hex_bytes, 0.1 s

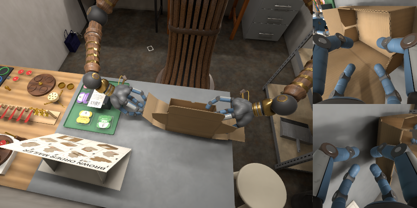R -107 801 444, 74 65 -15, 31 -53 -79, 40, tips 0 -30 179, 30 0 178, 0 30 179, -30 0 179. L 237 750 361, -81 57 12, 54 64 55, 73, tips 0 46 179, 46 0 179, 0 -46 179, -46 0 179. Base. Camera 862, -3 86 50, 100 4 0

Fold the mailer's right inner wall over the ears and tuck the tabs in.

7F67F680E7F6810804CBA800800800800800800800800800800800800800800800800800800948800800800800800800800800800800800800800800800
